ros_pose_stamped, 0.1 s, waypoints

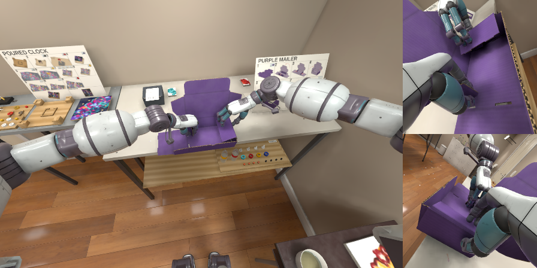R 646 -181 921, 3 27 -96, -10 96 26, 41, tips 22 30 152, 30 90 154, 6 91 153. L 633 16 874, 20 -7 -98, -46 87 -15, 0, tips 19 -50 152, 29 -67 155, 6 -67 155. Base. Head -4 53. Camera 135 -5 1512, 61 -4 -79, -7 -100 0
right_pose: {position: {x: 0.6464, y: -0.1811, z: 0.9208}, orientation: {x: -0.045, y: 0.990, z: 0.135, w: 0.022}}
right_gripper: {position: 0.0407}
right_thumb: {thumb_x: 0.0218, thumb_y: 0.0296, thumb_z: 0.1524}
right_index: {index_x: 0.0298, index_y: 0.0902, index_z: 0.1541}
right_middle: {middle_x: 0.0059, middle_y: 0.0912, middle_z: 0.1534}
left_pose: {position: {x: 0.6328, y: 0.0165, z: 0.8740}, orientation: {x: -0.245, y: 0.964, z: -0.056, w: 0.088}}
left_gripper: {position: 0.0000}
left_thumb: {thumb_x: 0.0194, thumb_y: -0.0497, thumb_z: 0.1517}
left_index: {index_x: 0.0291, index_y: -0.0670, index_z: 0.1551}
left_middle: {middle_x: 0.0061, middle_y: -0.0675, middle_z: 0.1549}
base: {forward: 0.0000, left: 0.0000, turn_left: 0.000}
head: {pan: -0.071, tilt: 0.921}

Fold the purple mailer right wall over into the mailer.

right_pose: {position: {x: 0.6469, y: -0.1836, z: 0.9086}, orientation: {x: -0.043, y: 0.996, z: 0.076, w: 0.023}}
right_gripper: {position: 0.0394}
right_thumb: {thumb_x: 0.0218, thumb_y: 0.0285, thumb_z: 0.1526}
right_index: {index_x: 0.0299, index_y: 0.0879, index_z: 0.1539}
right_middle: {middle_x: 0.0055, middle_y: 0.0897, middle_z: 0.1539}
left_pose: {position: {x: 0.6315, y: 0.0178, z: 0.8636}, orientation: {x: -0.246, y: 0.964, z: -0.051, w: 0.088}}
left_thumb: {thumb_x: 0.0231, thumb_y: -0.0608, thumb_z: 0.1483}
left_index: {index_x: 0.0292, index_y: -0.0558, index_z: 0.1509}
left_middle: {middle_x: 0.0064, middle_y: -0.0614, middle_z: 0.1522}
base: {forward: 0.0000, left: -0.0001, turn_left: 0.000}
